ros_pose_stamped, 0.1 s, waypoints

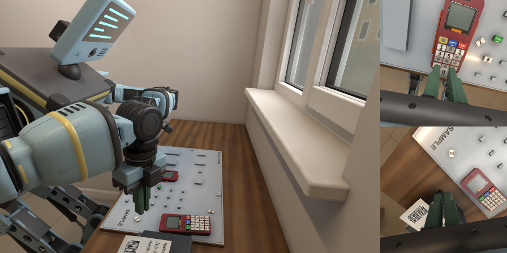R 477 -289 114, 0 0 -100, 52 86 0, 6. L 395 -3 60, 0 0 -100, 1 -100 0, 14. Base. Camera 613 -682 460, -8 94 -34, 99 10 4
right_pose: {position: {x: 0.4772, y: -0.2891, z: 0.1144}, orientation: {x: -0.268, y: -0.963, z: 0.001, w: 0.001}}
right_gripper: {position: 0.0055}
left_pose: {position: {x: 0.3951, y: -0.0035, z: 0.0598}, orientation: {x: -1.000, y: -0.007, z: 0.000, w: 0.001}}
left_gripper: {position: 0.0143}
base: {forward: 0.0000, left: 0.0000, turn_left: 0.000}

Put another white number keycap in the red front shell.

right_pose: {position: {x: 0.4781, y: -0.2884, z: 0.1139}, orientation: {x: -0.268, y: -0.963, z: 0.002, w: 0.003}}
right_gripper: {position: 0.0078}
left_pose: {position: {x: 0.3920, y: -0.0071, z: 0.0587}, orientation: {x: -1.000, y: 0.009, z: 0.000, w: 0.002}}
left_gripper: {position: 0.0097}
base: {forward: -0.0001, left: -0.0005, turn_left: 0.000}
